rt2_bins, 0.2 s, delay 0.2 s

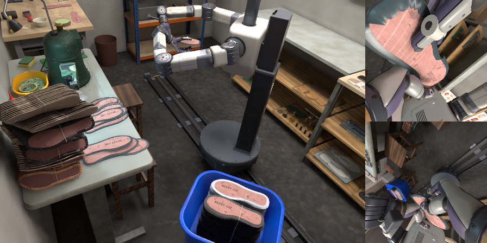R 542 12 920, -79 61 2, 7 12 -99, 0, tips 16 37 125, 22 51 126, 5 50 125, -13 48 121, -28 49 109. L 401 -12 917, -78 -62 8, -1 15 99, 47, tips 15 -15 124, 21 -78 125, 4 -77 125, -12 -78 122, -28 -80 109. Base. Camera -275 1541 1706, 31 -69 -65, -89 -45 6

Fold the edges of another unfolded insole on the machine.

0 128 128 128 128 128 128 255 128 128 128 128 128 128 128 128 128 128 128 128 128 128 128 130 129 128 128 128 128 130 128 128 128 128 128 128 128 127 128 128 128 128 128 128 128 128 128 128
